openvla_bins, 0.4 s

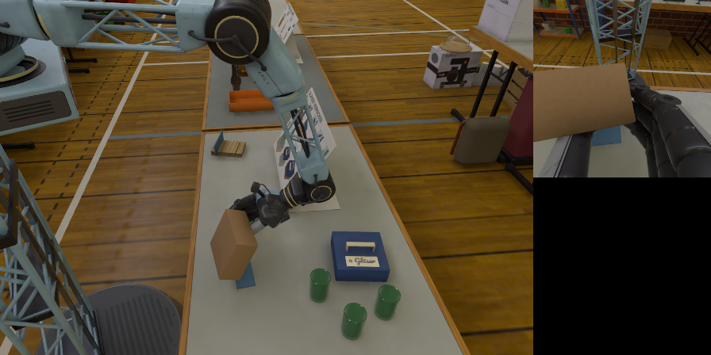R -95 144 1077, -83 47 29, -8 -62 78, 0, tips 0 -10 175, 30 7 178, 0 10 178, -30 6 177. Base. Camera 893, -1 -79 -62

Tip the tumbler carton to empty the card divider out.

114 124 123 132 161 85 0 128 129 128 128 128 128 128 128 128 128 128 128 128 128 128
